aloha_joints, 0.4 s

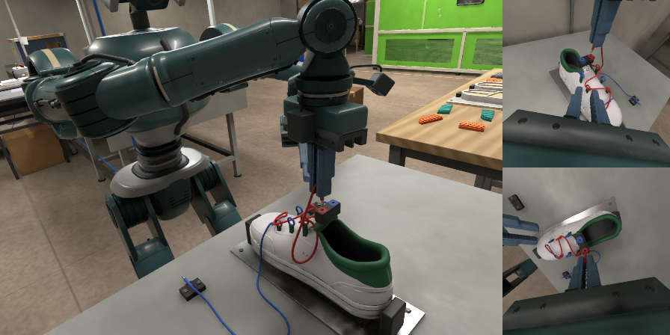R joints 95 2 -79 52 -95 104 -30, 564 -23 212, 0 -5 -100, 98 -18 1, 4. L joints 62 49 -66 124 -130 51 31, 486 58 173, 58 -59 -56, -71 -70 0, 16. Torso joints 392. Base. Camera 822 -339 447, -71 55 -44, 65 76 -11
[1.085, 0.856, -1.153, 2.168, -2.266, 0.894, 0.547, 0.15, 1.659, 0.041, -1.376, 0.903, -1.658, 1.823, -0.530, 0.04, 0.392, 0.000, 0.000, 0.000]

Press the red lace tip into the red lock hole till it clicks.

[1.085, 0.856, -1.153, 2.168, -2.266, 0.894, 0.547, 0.15, 1.652, 0.021, -1.393, 0.886, -1.668, 1.829, -0.531, 0.00, 0.392, 0.000, 0.000, 0.000]
